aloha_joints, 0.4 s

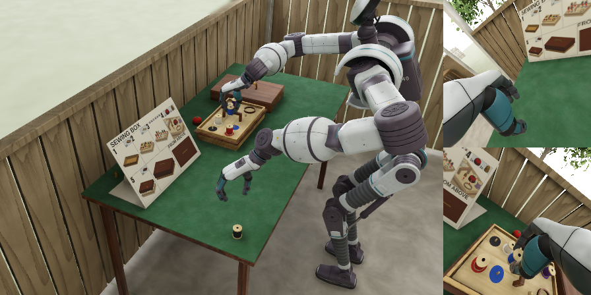R joints 98 19 -84 111 37 -95 85, 663 123 149, 1 -1 -100, 100 2 1, 24, tips 21 33 154, 29 80 154, 6 75 154. L joints 86 117 -89 131 40 -49 84, 394 642 128, 0 0 -100, -75 -67 0, 57, tips 21 -19 153, 30 -97 155, 6 -97 155. Torso joints 451. Base. Camera -83 1699 1158, 37 -73 -58, -89 -45 1
[1.504, 2.035, -1.558, 2.285, 0.690, -0.848, 1.461, 0.48, 0.021, -0.019, 0.153, 0.030, -0.097, 0.155, 0.006, -0.097, 0.155, 1.715, 0.340, -1.464, 1.940, 0.642, -1.651, 1.486, 0.20, 0.021, 0.033, 0.154, 0.029, 0.080, 0.154, 0.006, 0.075, 0.154, 0.451, 0.000, 0.000, 0.000]

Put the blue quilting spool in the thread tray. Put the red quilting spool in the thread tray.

[1.496, 2.072, -1.641, 2.189, 0.652, -0.773, 1.518, 0.49, 0.021, -0.019, 0.153, 0.030, -0.097, 0.155, 0.006, -0.097, 0.155, 1.684, 0.317, -1.481, 1.962, 0.613, -1.692, 1.535, 0.08, 0.021, 0.041, 0.152, 0.029, 0.074, 0.153, 0.006, 0.073, 0.153, 0.451, 0.000, 0.000, 0.000]
